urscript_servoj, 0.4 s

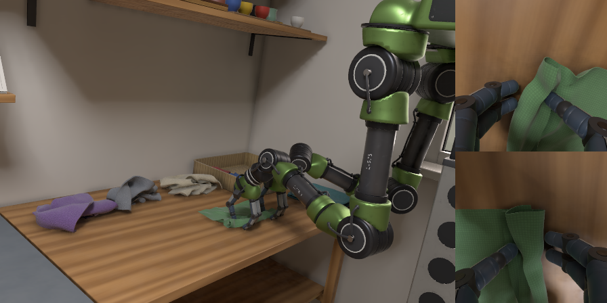R joints -41 1 109 -28 -77 -139, 448 28 18, 6 0 -100, -100 2 -6, 32, tips 0 -24 145, 12 24 146, -12 24 146. L joints -11 -12 122 -13 -69 -161, 450 177 18, 5 0 -100, 99 15 5, 30, tips 0 24 145, 12 -23 146, -12 -23 146. Torso joints 588. Base. Camera -283 1156 533, 63 -74 -23, -74 -66 13
servoj([-0.7219, 0.0171, 1.9022, -0.4951, -1.3418, -2.4342]) # right
rq_move(191) # right
set_thumb([0.000, -0.024, 0.145]) # right
set_index([0.012, 0.024, 0.146]) # right
set_middle([-0.012, 0.024, 0.146]) # right
servoj([-0.1852, -0.2093, 2.1324, -0.2343, -1.2112, -2.8018]) # left
rq_move(194) # left
set_thumb([0.000, 0.024, 0.145]) # left
set_index([0.012, -0.023, 0.146]) # left
set_middle([-0.012, -0.023, 0.146]) # left
set_torso([0.588])
set_base([0.000, 0.000, 0.0000])

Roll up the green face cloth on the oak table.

servoj([-0.7152, 0.0252, 1.8915, -0.4936, -1.3364, -2.4383]) # right
rq_move(255) # right
set_thumb([0.000, 0.000, 0.136]) # right
set_index([0.012, 0.004, 0.140]) # right
set_middle([-0.012, 0.003, 0.140]) # right
servoj([-0.1836, -0.1988, 2.1223, -0.2332, -1.2106, -2.8033]) # left
rq_move(221) # left
set_thumb([0.000, 0.022, 0.145]) # left
set_index([0.012, -0.020, 0.146]) # left
set_middle([-0.012, -0.020, 0.146]) # left
set_base([0.000, 0.000, 0.0002])
